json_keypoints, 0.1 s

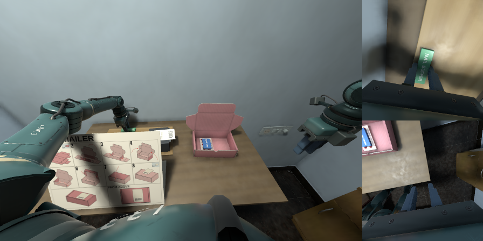R 447 -296 243, 0 1 -100, 35 -94 -1, 29. L 543 506 20, 0 -1 -100, -94 -35 0, 27. Base. Camera 110 23 571, 73 21 -65, 28 -96 0
{"right": {"points": [446.1, -297.1, 362.7, 438.0, -273.2, 242.9, 455.0, -319.3, 242.6]}, "left": {"points": [542.5, 506.8, 140.0, 520.4, 497.7, 20.0, 564.9, 514.3, 19.9]}, "base": [0.0, 0.0, 0.000]}

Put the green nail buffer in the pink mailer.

{"right": {"points": [446.7, -296.8, 362.6, 438.5, -273.0, 242.7, 455.5, -319.0, 242.4]}, "left": {"points": [542.2, 506.8, 139.0, 521.1, 498.1, 19.1, 562.4, 513.5, 18.8]}, "base": [0.1, 0.1, 0.000]}
